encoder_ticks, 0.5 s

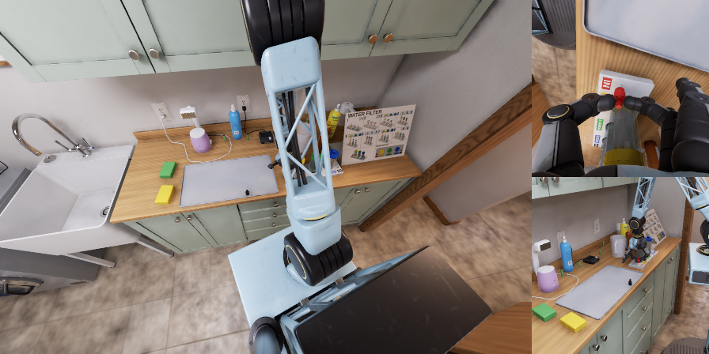R joints -4 28 -23 136 -3 14 -13, 482 -182 962, 0 -20 -98, 100 -2 0, 11, tips 0 -20 158, 30 99 175, 0 15 160, -30 95 176. Torso joints 591. Camera 7 173 1733, 53 -24 -81, -41 -91 0
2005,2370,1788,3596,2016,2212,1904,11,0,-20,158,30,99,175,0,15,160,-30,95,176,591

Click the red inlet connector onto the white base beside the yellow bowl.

2011,2382,1795,3596,2019,2199,1903,0,0,-10,153,30,99,174,0,1,153,-30,95,176,591
